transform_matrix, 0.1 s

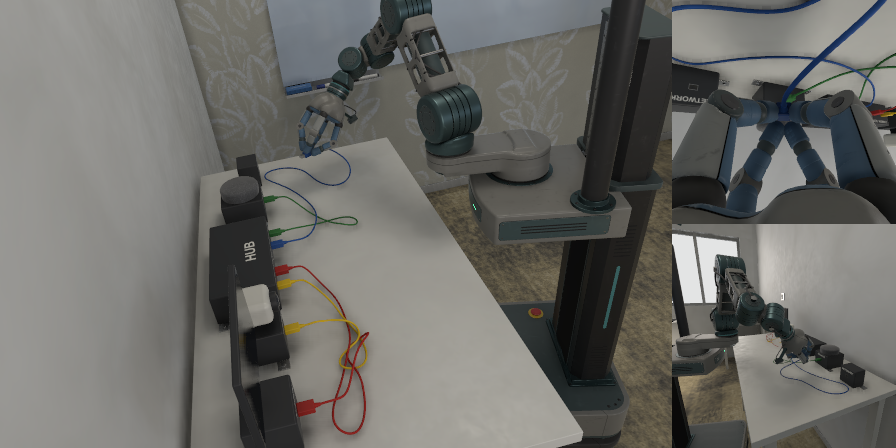R 592 -164 127, 54 48 -69, -9 85 52, 13, tips 0 -19 155, 19 0 155, 0 13 158, -12 0 158. Base. Camera 343 1134 778, 13 -81 -57, -99 -6 -13
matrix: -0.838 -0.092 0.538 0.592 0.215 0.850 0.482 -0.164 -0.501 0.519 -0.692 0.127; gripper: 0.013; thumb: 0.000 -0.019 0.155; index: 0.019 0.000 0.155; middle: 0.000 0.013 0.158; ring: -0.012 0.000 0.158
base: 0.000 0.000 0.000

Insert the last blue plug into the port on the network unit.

matrix: -0.773 0.095 0.628 0.625 0.387 0.854 0.348 -0.196 -0.503 0.512 -0.696 0.123; gripper: 0.000; thumb: 0.000 0.013 0.134; index: -0.029 0.000 0.110; middle: 0.000 0.012 0.158; ring: -0.011 0.000 0.158
